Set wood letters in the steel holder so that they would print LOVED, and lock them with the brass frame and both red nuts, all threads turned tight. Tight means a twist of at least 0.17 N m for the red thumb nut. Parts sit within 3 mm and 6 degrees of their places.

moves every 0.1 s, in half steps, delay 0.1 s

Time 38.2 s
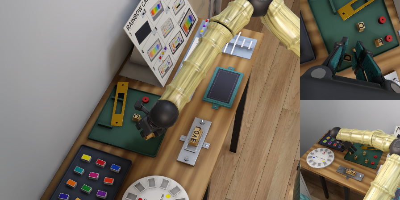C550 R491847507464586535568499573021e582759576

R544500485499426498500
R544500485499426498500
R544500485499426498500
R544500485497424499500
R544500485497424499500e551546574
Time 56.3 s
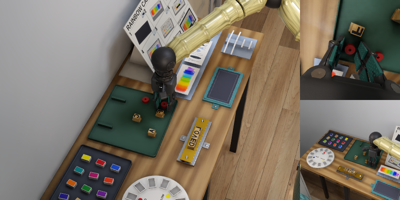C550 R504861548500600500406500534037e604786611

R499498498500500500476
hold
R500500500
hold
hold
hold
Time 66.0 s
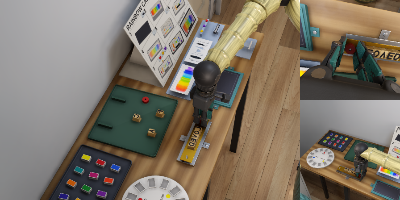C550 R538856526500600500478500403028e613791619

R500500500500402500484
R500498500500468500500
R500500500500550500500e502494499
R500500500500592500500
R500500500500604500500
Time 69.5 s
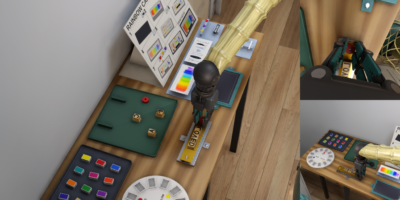C550 R538856526500600500594500467029e619745596

R500500500500400500500
R500502500499392498500
R500500500500392500500
R499500498500392500500e494550531
R501500497502392499500
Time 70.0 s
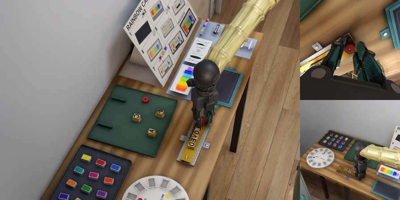C550 R538856526500600500584500554029e618757605

R500502500500394500500
R500500500499392498500
R500500500499394498500e493542523
R499500498500396500500
R499500498500396500500
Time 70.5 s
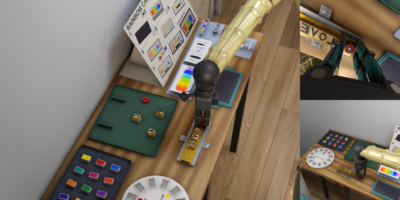C550 R538856526500600500500500600029e617768611

R502500499500396500500e496538515
R500500500500398500500
R500500500500398500500
R499500498500398500500
R501500497499398498500e492534512
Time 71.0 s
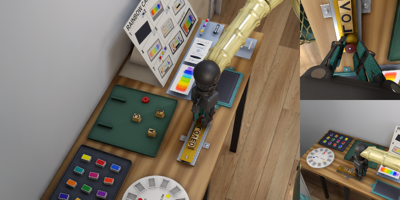C550 R538856526499600500417499556029e616777615

R500500500499398498500
R500502500500396500500
R499500498500396500500e494530507
R499500498502396499500
R500500500500398500500
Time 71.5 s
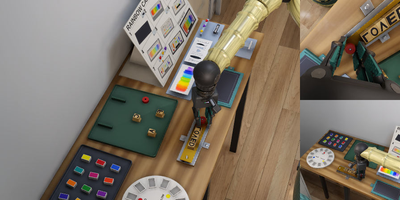C550 R538856526500600500412500453029e614785617

R502500499500398500500e497528508
R500500500500398500500
R500500500500398500500
R499500498500396500500e493526503
R501500497500396500500
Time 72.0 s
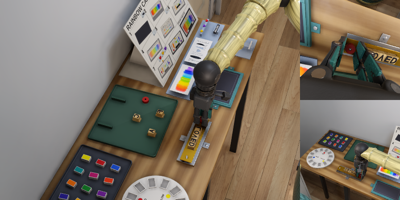C550 R538856526499600500479500402029e613792619

R500500500500436500484
R500500500502518499500
R499500498502580499500e501484497
R500500500500600500500
R500500500500604500500
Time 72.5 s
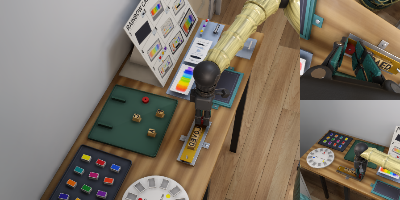C550 R538856526500600500452500413023e613791619

R500500500500606500500e504474494
R500500500500604500500
R500498500500602500500
R500498500501604502500e506476495
R501498502501602502500
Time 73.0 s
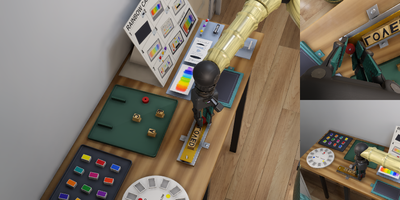C550 R538856526500600500402500482023e614784617

R501498502500602500500
R501498502500604500500
R501498502502602499500e504470489
R503498501502602499500
R503498501502604499500
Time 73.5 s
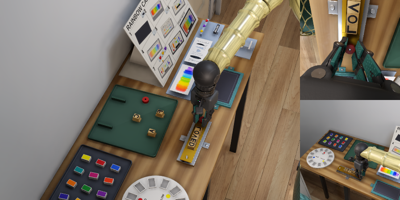C550 R538856526500600500437500578023e616776614

R503498501502604499500e503466488
R503498501502602499500
R503498501502604499500
R503498501502604499500e505464482
R503498501502604499500
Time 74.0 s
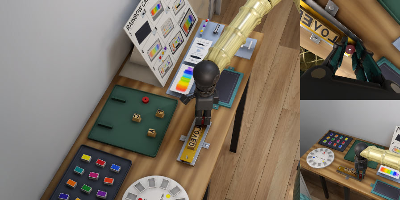C550 R538857526500600500520500598023e617767610

R502498499502606499500
R502498499502608499500e504458476
R502498499500608500500
R502498499500608500500
R502498499502608499500
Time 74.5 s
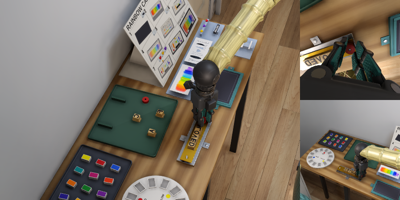C550 R538857526500600499597500524023e618756604

R502498499502608499500e503452468
R502498499502606499500
R500498500500594500500
R500498500500554500500
hold
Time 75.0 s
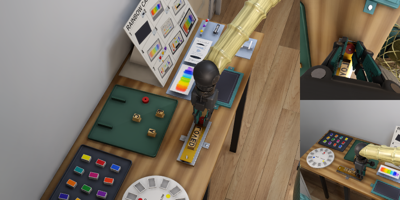C550 R538857526500600500588500453023e619745596

R500498500502502499500
hold
hold
hold
R500498500500454500510
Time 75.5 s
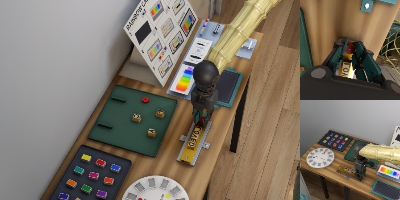C550 R538857526500600500588500452023e619744595

R500498500500408500506e498548538
R500498500500392500500
R500500500500392500500
R500500496499392498500
R501502497499392498500e494550531
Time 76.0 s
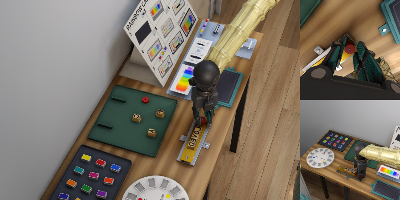C550 R538856526500600500590500543029e618756604

R500502500500392500500
R500500500500394500500
R499498498499392498500
R499500498499394498500e493544523
R500502500500396500500
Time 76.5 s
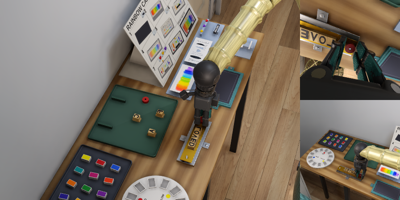C550 R538856526500600500502500600029e617768611

R500502500500396500500
R501500497500396500500
R499500498500398500500e496536515
R500500500499398498500
R500500500499398498500
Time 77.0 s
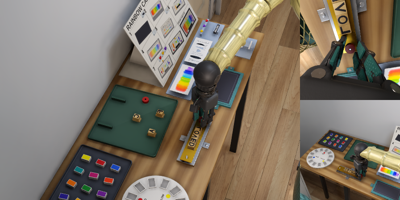C550 R538856526500600500418500557029e615777615

R500498500500396500500
R500500500500398500500e496532511
R500500500500398500500
R500502500500398500500
R501500497500396500500
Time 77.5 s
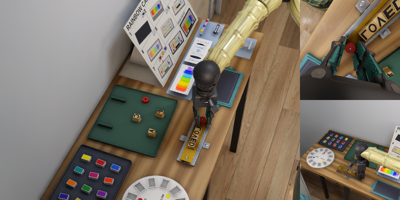C550 R538856526500600500407499464029e615785617

R501500497502396499500e492530506
R499500498502398499500
R500500500499398498500
R500498500499398498500
R500500500500396500500e496526506
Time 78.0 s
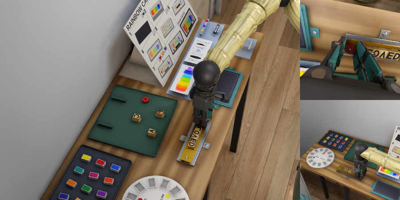C550 R538856526500600500468500405029e613791619

R499502498500402500484
R500500500500466500500
R500500500500550500500
R500498500500594500500e502482495
R500498500500604500500
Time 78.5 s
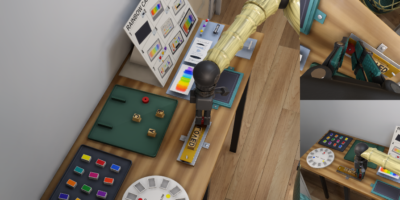C550 R538857526500600500471500404020e613792619

R500498500500604500500
R500498500503604501490e505474496
R500498500503604501500
R500498500500602500500
R500498500500602500500
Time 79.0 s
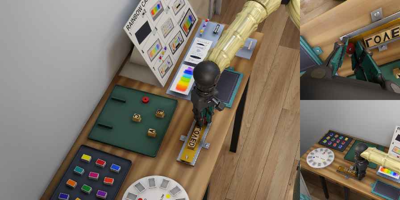C550 R538857526500600500402500480020e614785617

R500498500500604500500e506474493
R500498500500604500500
R500498500500604500500
R500498500502604499500e505470491
R502498499502602499500
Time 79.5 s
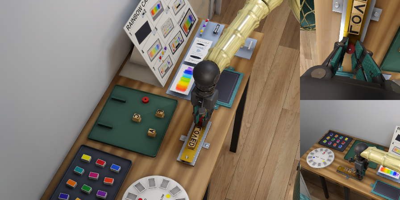C550 R538857526500600500429500570020e615778615

R502498499501604502500
R502498499501604502500e506468489
R502498499500604500500
R500498500500602500500
R500498500502602499500
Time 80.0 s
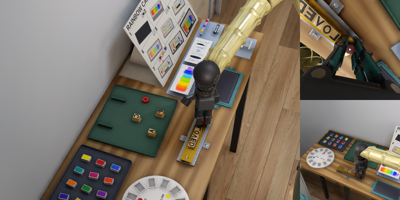C550 R538857526499600500509500600020e617768611

R500498500502602499500e503466483
R500498500500604500500
R502498499500606500500
R500498500500608500500
R500498500502606499500e505456473
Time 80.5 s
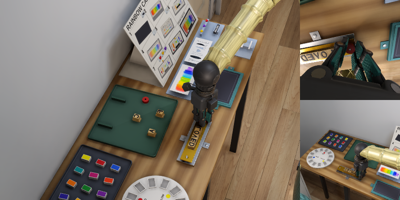C550 R538857526500600499592500538020e618758605

R500498500502608499500
R500498500502608499500
R500496500503608501500e505450463
R500496500503584501500
R500496500500540500500
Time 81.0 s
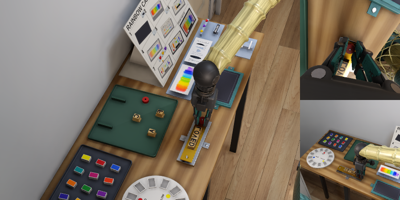C550 R538857526500600500589500454020e619746597

R501496502500512500500
hold
hold
R500496500500454500510
R500496500502408499508
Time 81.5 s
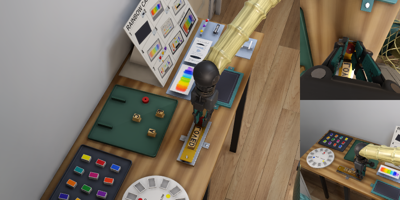C550 R538856526500600500596500473024e619748598

R500496500500392500500
R501500497500392500500
R500502500500394500500e493550534
R500502500499392498500
R500502500499392498500
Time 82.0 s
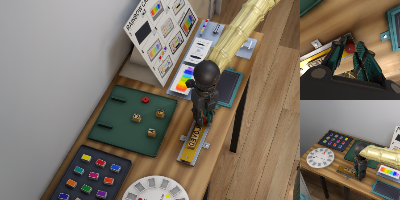C550 R538856526500600500573500568028e618760607

R501500497500394500500
R501500497500396500500e496540520
R500500500500398500500
R498500501500404500484
R500498500500466500500
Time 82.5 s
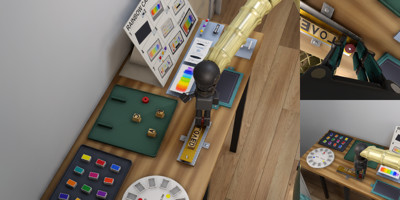C550 R538856526500600500492500600023e617770612

R501500497500548500500e499488494
R500500500500594500500
R500500500500604500500
R500500500502606499500e503462479
R500500500502608499500
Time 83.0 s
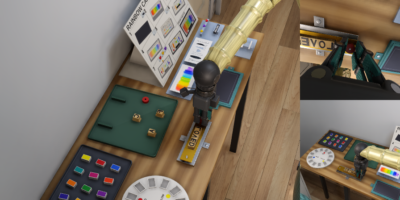C550 R538856526500600500570500571022e617763608

R500500500500602500500
R500500500500566500500
hold
hold
hold
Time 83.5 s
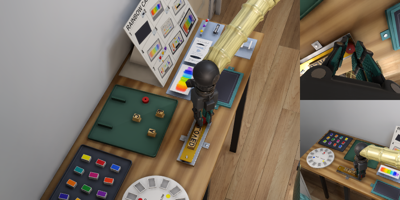C550 R538856526500600500592500539021e618757605

R502500499500530500500
R502500499501554502500e503480488
R500500500502540499500
hold
R500500500500504500500
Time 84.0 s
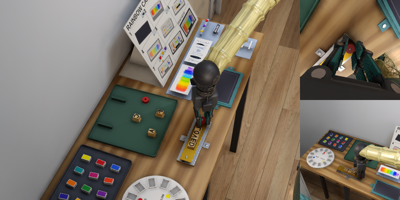C550 R538856526500600500599500513020e618754603

hold
hold
R500498500500530500500
R500498500500556500500
R500500500502542499500
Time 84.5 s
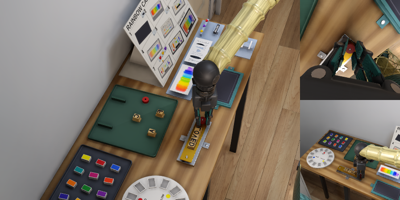C550 R538856526500600500599500489021e619751601

hold
hold
R501500502500502500513
hold
hold
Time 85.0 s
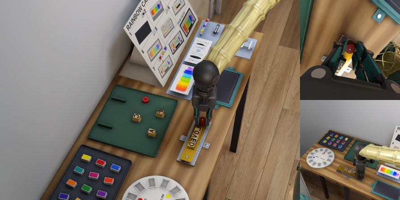C550 R538856526500600500599500487035e619750600

hold
R499496498
R499482498
R498468501500498500500
R489464505500480500503
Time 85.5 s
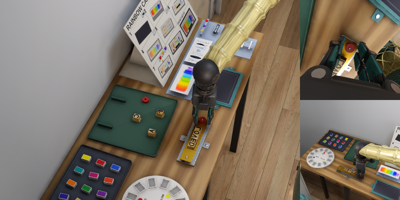C550 R538852526500600500599500489034e620749600

R476470511500460500503
R466486518500440500500e488538523
R457496522500426500500
R453502523500422500500
R453502523500422500500
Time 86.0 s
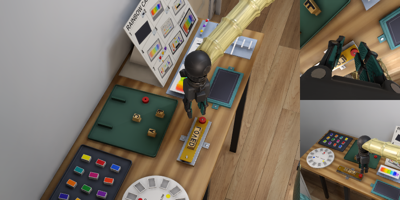C550 R527849532500600500587500549037e617758605

R455500522500420500500
R455500522500420500500
R455500522500420500500
R455502522500422500500e476542511
R455500522500422500500e475542509
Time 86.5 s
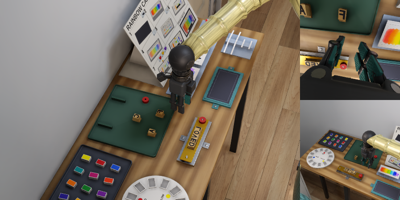C550 R516849538500600500537500593037e610769608

R455502522500420500500
R453502523500420500500
R453500523501420502500
R454504525501420502500
R452506524500422500500
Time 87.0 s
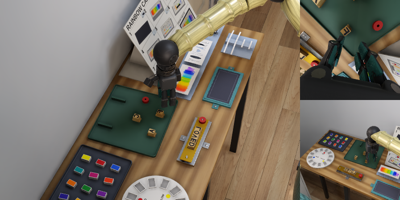C550 R502850546500600500457500590037e604778608

R448510526500422500500
R446514527500422500500
R448514526501424502500e471538494
R452516526501432502500
R463514519500450500500
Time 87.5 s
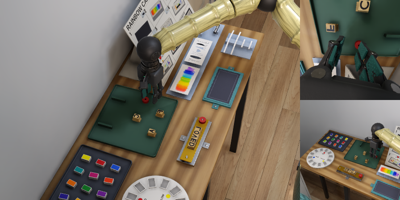C550 R489854553500600500410500543037e596788606

R476508511500468500500
R491504504501484502500
hold
R500498500
hold
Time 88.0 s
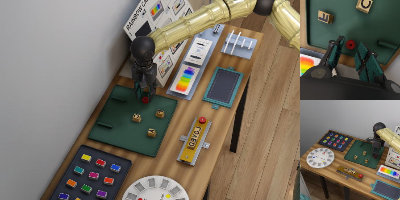C550 R486854554500600500406500533037e594789606

hold
hold
R500514500
R498528501
R498532501
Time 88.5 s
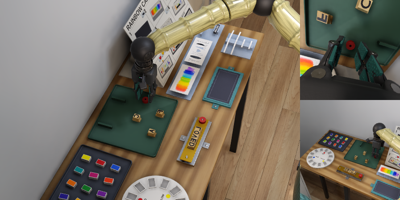C550 R486858554500600500406500534037e594791606

R499526498
R501516497
hold
R500500500
R500500500500500500475
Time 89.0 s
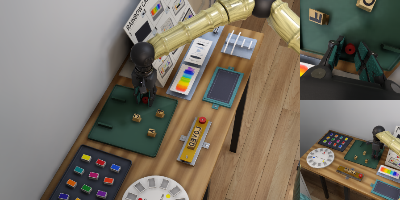C550 R486861554500600500406500534037e593792606

hold
hold
hold
hold
hold
R500482500500500500490
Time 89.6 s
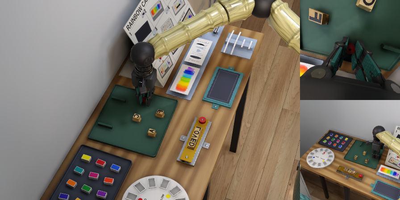C550 R486861554500600500406500534020e593792606

R501466497500498500500
R506456489500490500500
R513458475500478500500
R526472451500456500500
R540490429499436498500
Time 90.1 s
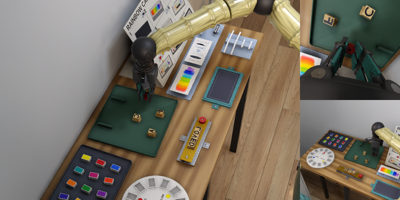C550 R490852546499600500400499509020e594788605

R546496418499426498500e495506498
R546498413499422498500e489512496
R546498413500420500500
R546498413500420500500
R546494413499422498500
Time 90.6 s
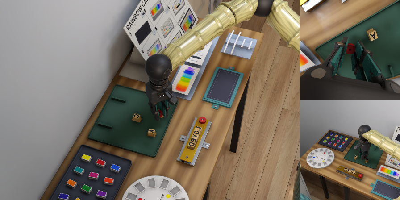C550 R503851523499600500421500439020e592789604

R548496412499422498500
R548496412500420500500
R546498413500420500500e470514478
R546496413499422498500e466516474
R545498416499424498500e468510473
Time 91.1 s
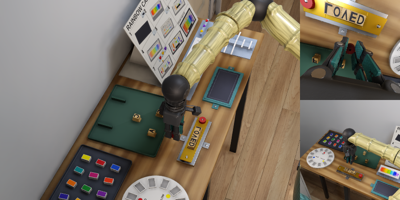C550 R516850499499600500484500401020e585791598

R541498422499430498500
R536500435499442498500
R521512460499464498500
R510522482498482501500
R504518494
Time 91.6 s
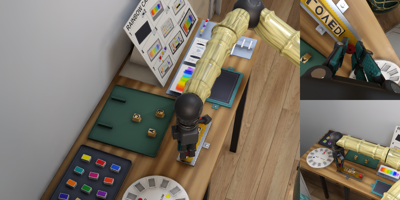C550 R522852487499600500521500402020e578793593

hold
hold
hold
R499502503502490499500
R500506504502478499500
R501510502500464500500
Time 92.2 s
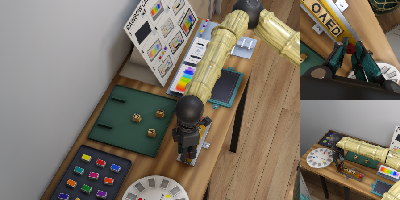C550 R522854487500600500529500404020e578794593

R500510500500452500500
R500510500500446500500
R500512500500448500500
R500508500500458500500e496520502
R500504500500480500500e495516498
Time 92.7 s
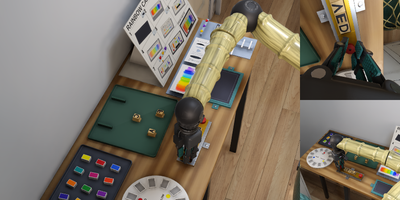C550 R522856487500600500566500425020e577799593

R498504501500528500500
R498504501500576500500
R498504501502600499500
R498504501500606500500e505474496
R498504501500606500500
